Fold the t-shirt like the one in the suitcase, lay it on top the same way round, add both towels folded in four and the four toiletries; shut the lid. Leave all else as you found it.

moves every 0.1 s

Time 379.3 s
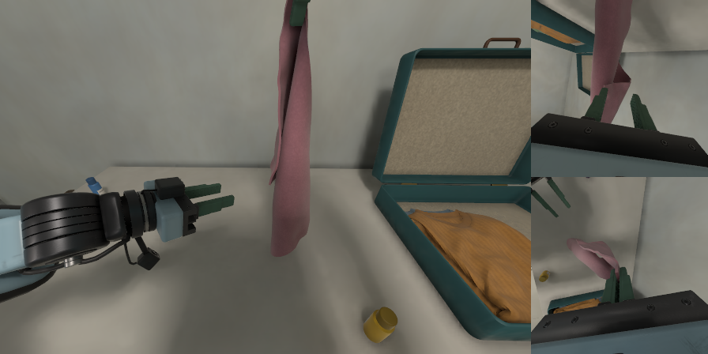C536 R511490337489588546471453583003e560492272 L481558316572528564434500575042e371561256 E500534

R500500502500504503500 L505491498
R500501503500504503500 L505492499
R500501503500504504500 L505491499501500499500
R500501503501504504500 L505492499
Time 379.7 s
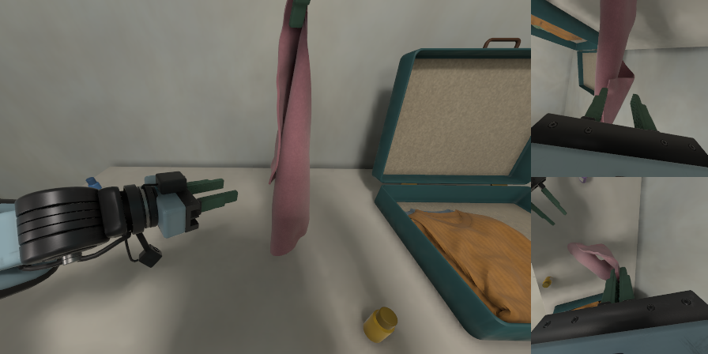C536 R511490338487588547478452585003e561493273 L483554315572526564434500575042e372561258 E500534

R501500503500504503500 L505492498
R501500502500504503500 L505491498
R500500502500504503500 L504491498501500499500
R500501502500503503500 L504494499
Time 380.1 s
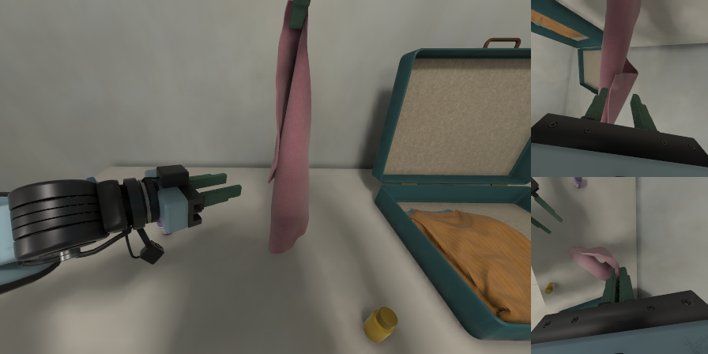C536 R511490339486587548485450586003e562493274 L485550315572525564434500575042e374560261 E500534

R499501502500502502500 L503496499
R500500501 L501497500
hold
hold
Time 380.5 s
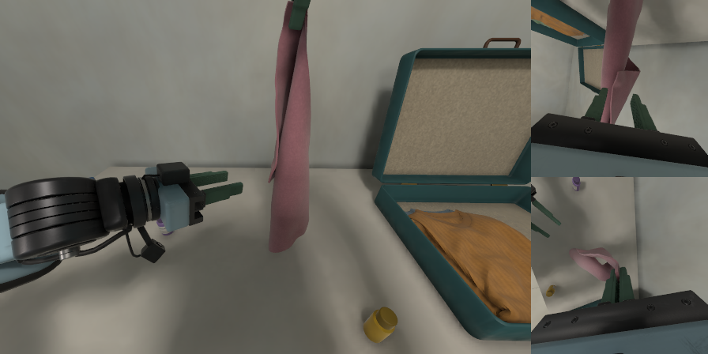C536 R511490340485587548487450586003e562493274 L486549314572525564434500575042e375560262 E500534

hold
hold
hold
hold
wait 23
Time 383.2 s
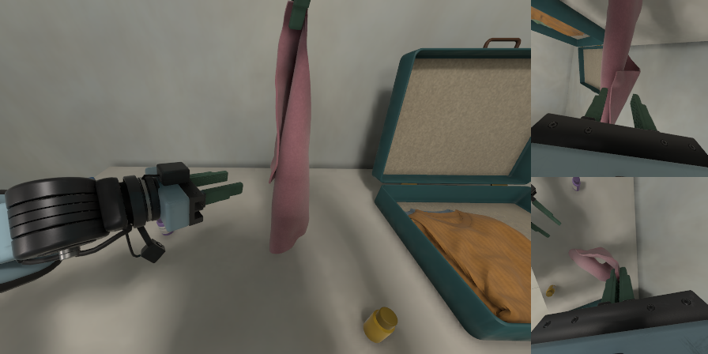C536 R511490340485587548487450586003e562493274 L486549314572525564434500575042e375560261 E500534

hold
hold
hold
hold
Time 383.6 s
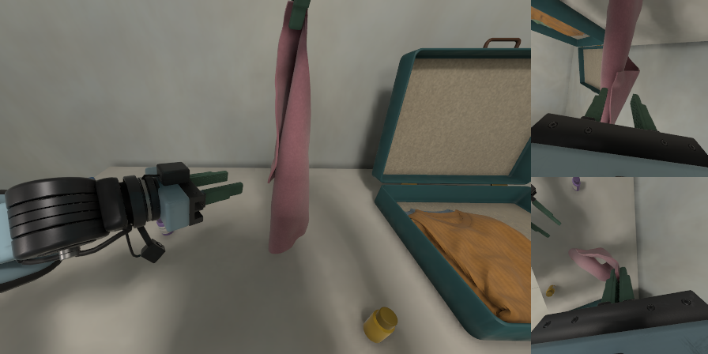C536 R511490340485587548487450586003e562493274 L486549314572525564434500575042e375560261 E500534

hold
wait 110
L503500501500498500497
L506501503499496501500
L509502505499494501500
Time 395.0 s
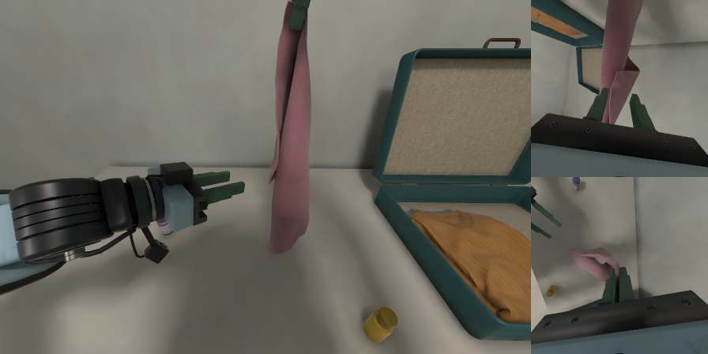C536 R511490340485587548487450586003e562493274 L487550315570526566431500573039e377561264 E500534

L511501506499492501500e518501519
L512501506498490501500e522500522
L512501506498490501497e527500523
L512502506498490501500e527501522
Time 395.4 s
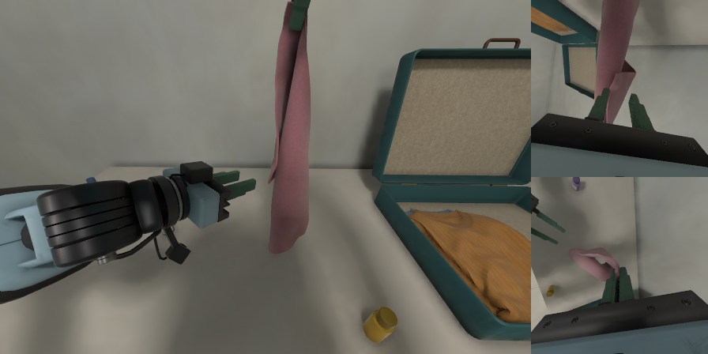C536 R511491340485587548487450586003e562493274 L492550318561528574423501563036e386561273 E500534

L512502506498490501500e526499520
L512501505498490502500
L512502505498490502500
L512502506499490501500
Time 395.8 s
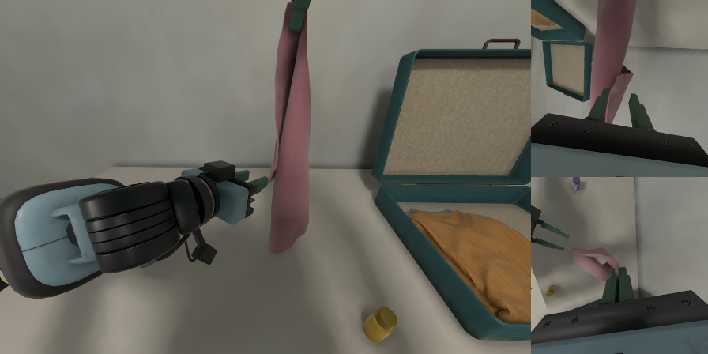C536 R511491340485587548487450586003e563494274 L496551320550531581415501553036e398561281 E500534

L511502506499491501497
L509502504498493501500
L506501502499495501500
L503500501500497501500
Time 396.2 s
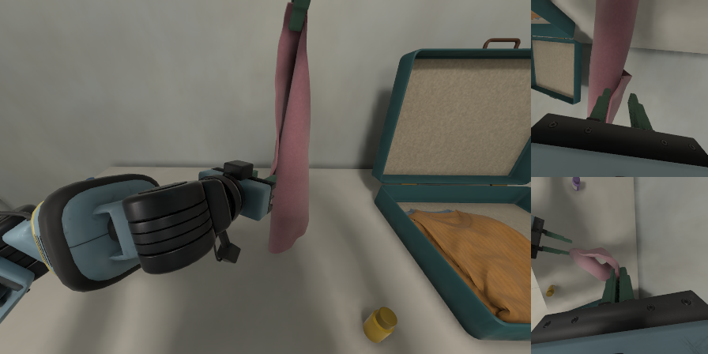C536 R511491340485587548487450586003e563494274 L501552322540534585409500542033e407560286 E500534

hold
hold
hold
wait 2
L501501502
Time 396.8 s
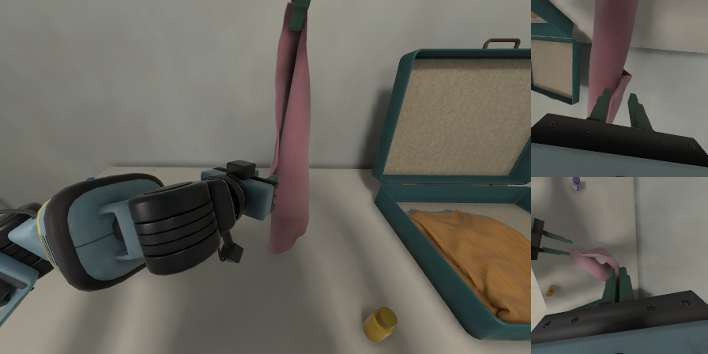C536 R511491340485587548487450586003e563494274 L501552322538534586409500541033e408560286 E500534

L502502505
L503503507
L504504508
L505504509
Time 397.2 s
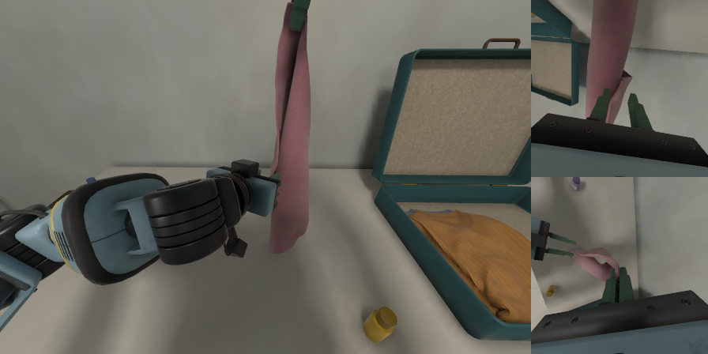C536 R511491340485587548487450586003e563494274 L503554326538534586409500541033e409561287 E500534

L505504510
L504504510
L504504510499499499497
L504504509499499499497
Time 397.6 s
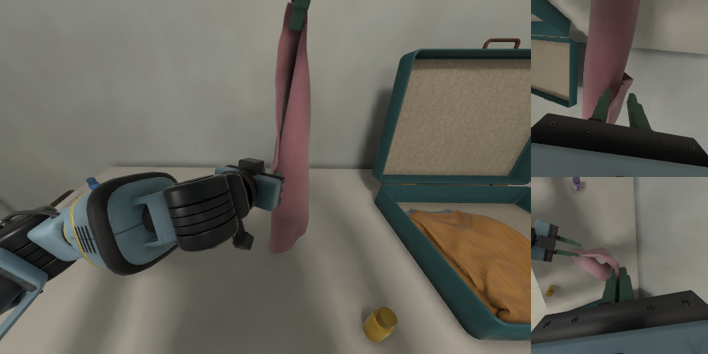C536 R511491340485587548487450586003e563494274 L504555329538534586408500540029e411562287 E500534

L504504509500500500500
L504503507
L503502505
L501501503
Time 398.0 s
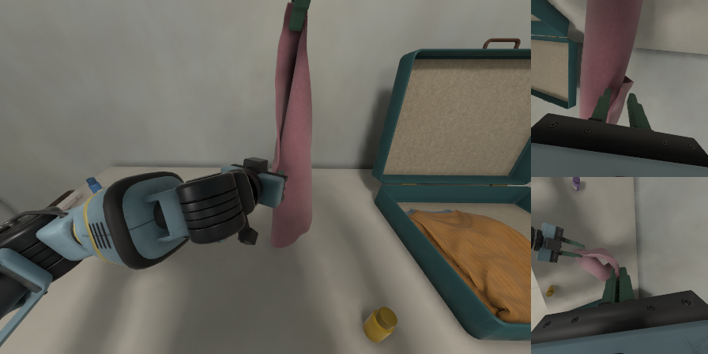C536 R511491340485587548487450586003e563494274 L506556333538535586408500540030e412563287 E500534

hold
hold
hold
L500500500500500500471
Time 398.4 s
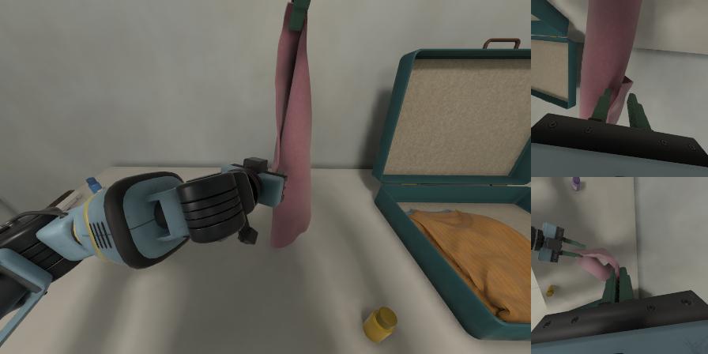C536 R511491340485587548487450586003e563494274 L506556333538534586408500540029e412563287 E500534

hold
hold
hold
hold
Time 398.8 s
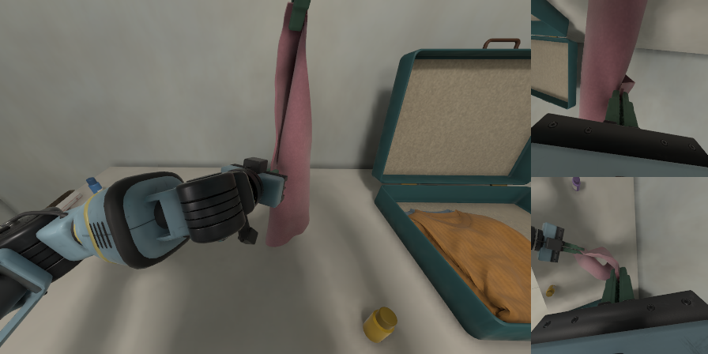C536 R511491340485587548487450586003e563494274 L506557333538535586408500540003e412563287 E500534

hold
hold
hold
hold
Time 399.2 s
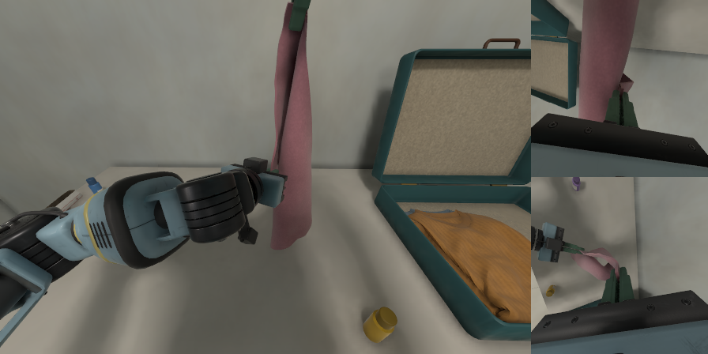C536 R511491340485587548487450586003e563494274 L506556333538535586408500540003e412563287 E500534

hold
hold
hold
hold
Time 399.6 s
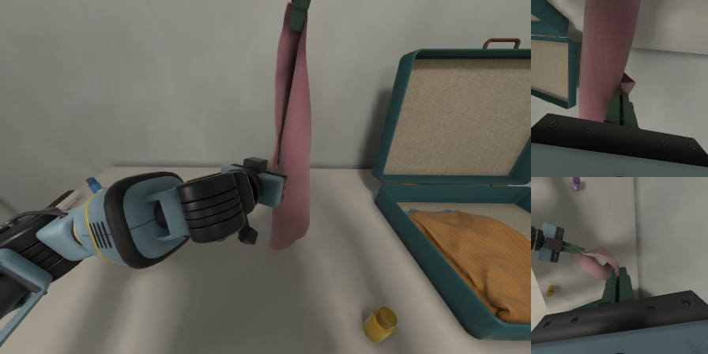C536 R511491340485587548487450586003e563494274 L506556333538535586408500540003e412563287 E500534

hold
hold
hold
hold
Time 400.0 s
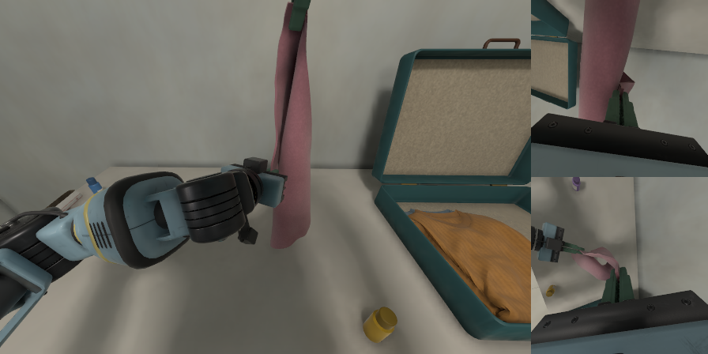C536 R511491340485587548487450586003e563494274 L506556333538535586408500540003e412563287 E500534

hold
hold
hold
hold
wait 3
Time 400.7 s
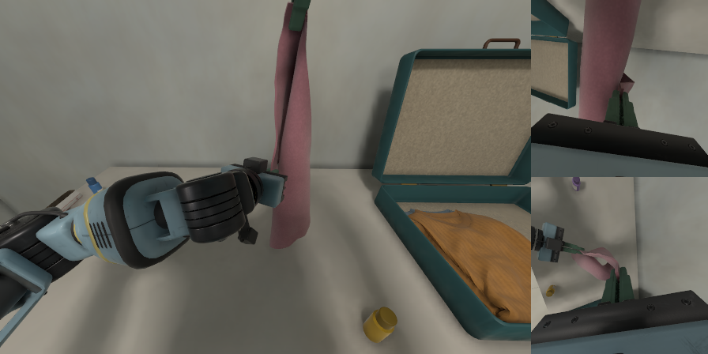C536 R511491340485587548487450586003e563494274 L506556333538535586408500540003e412563287 E500534

hold
hold
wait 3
R501500498500501501500 L498499498500501501500
R502501496 L495498497499502503500
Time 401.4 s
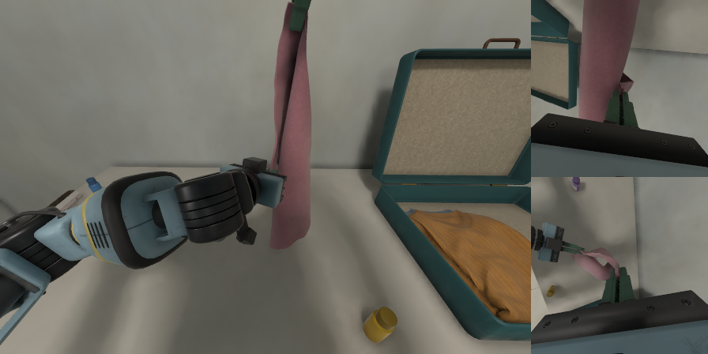C536 R512491339485586548488450586003e563494274 L505556332538535585409499541003e411563287 E500534

R503502494499500502500 L491496496498504505500e488487498
R504502492499500503500 L488495495498505507500
R504503492499501504500 L487495494498506508500
R504503491499501504500 L487495494498506508500
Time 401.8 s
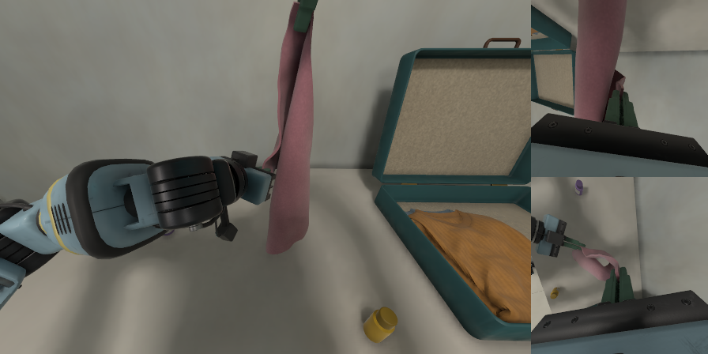C536 R513492336481586547491451586003e569495275 L500554330541542581413492548003e406557286 E500534

R504503491498500503500 L487495494498506508500
R505503491499500503500 L487494494499506508500
R505502492499500503500 L487493494499506508500
R504503492499500503500 L487493494498505507500
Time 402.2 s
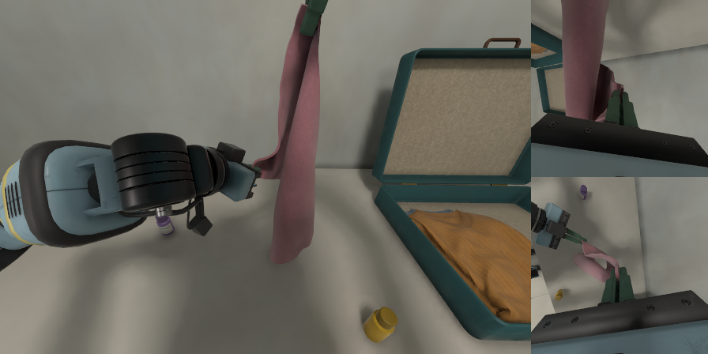C536 R515493332477586546493452587003e576497276 L495551327543548577419483556003e399552283 E500534

R504503491498501503500 L486492494498505507500
R504503491498501503500 L485493494498506508500
R504502491499500503500 L484492494498506508500
R504503492499500503500 L484492494498506508500
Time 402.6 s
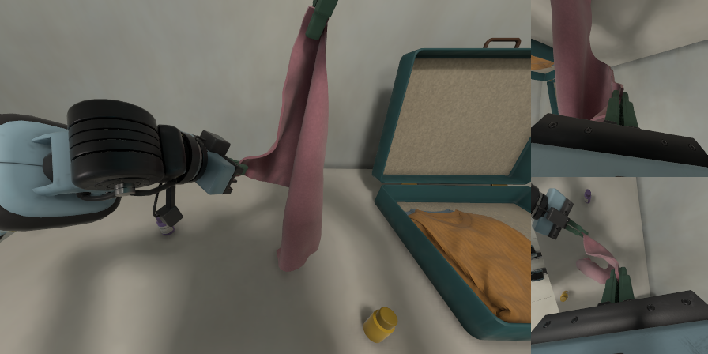C536 R517494329474586544495453588003e581498276 L488548325543555572426477563003e394547280 E500534

R505503492499501503500 L484491493498506508500
R505503492499500503500 L484490493498505507500
R504503491499500504500 L484490493498505507500
R504503491498500504500 L485490493498506508500
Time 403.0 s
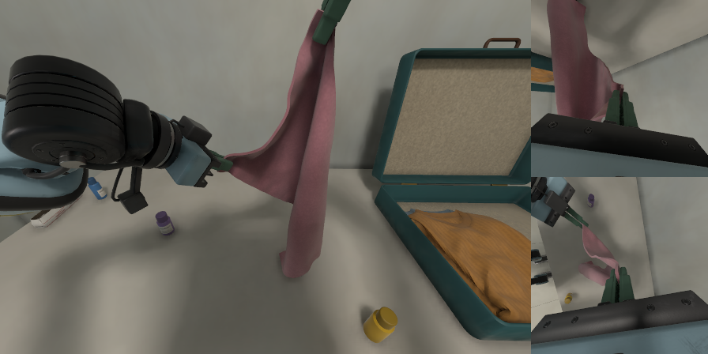C536 R519496325469585543498454589003e586501276 L481544321542562566434471569003e389543276 E500534

R504503492498500503500 L485489493498506508500
R504502492499501503500 L487488493498506508500e493485493
R504502491499501503500 L488487494498506508500
R505503491499500503500 L489486493498505508500
